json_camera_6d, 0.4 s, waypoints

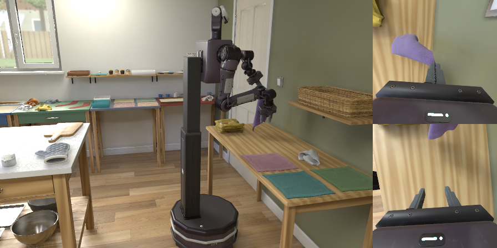R 550 -23 1909, 5 79 61, 98 -16 12, 50. L 568 -274 2083, 60 73 34, 77 -64 0, 2. Base. Camera 676, 0 -96 -27
{"right": {"position": [0.550, -0.023, 1.909], "rotation": [-0.191, -0.587, 0.787, 0.980, -0.156, 0.122], "gripper": 0.050}, "left": {"position": [0.568, -0.274, 2.083], "rotation": [-0.213, -0.262, 0.941, 0.772, -0.636, -0.003], "gripper": 0.002}, "base": [0.000, 0.000, 0.000]}

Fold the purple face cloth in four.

{"right": {"position": [0.550, -0.023, 1.909], "rotation": [-0.191, -0.587, 0.787, 0.980, -0.156, 0.122], "gripper": 0.050}, "left": {"position": [0.568, -0.274, 2.083], "rotation": [-0.212, -0.264, 0.941, 0.772, -0.636, -0.005], "gripper": 0.000}, "base": [0.000, 0.000, 0.000]}
